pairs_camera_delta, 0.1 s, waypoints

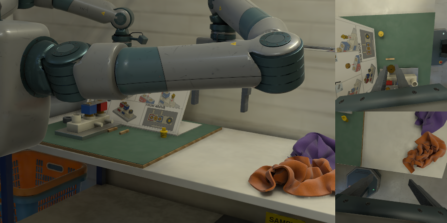R 132 -21 1327, -4 97 23, 86 15 -49, 128. L -156 -56 1750, -3 97 23, -41 20 -89, 27. Base. Camera 495, 4 -97 -23

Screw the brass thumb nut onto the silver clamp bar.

R: position x=+0 y=+0 z=+0 rotation rx=+0.0 ry=+0.0 rz=-0.1 | L: position x=-80 y=-15 z=+33 rotation rx=-0.2 ry=-0.1 rz=+0.5 grip=-10 | base forward=+0 left=+0 turn_left=+0.0
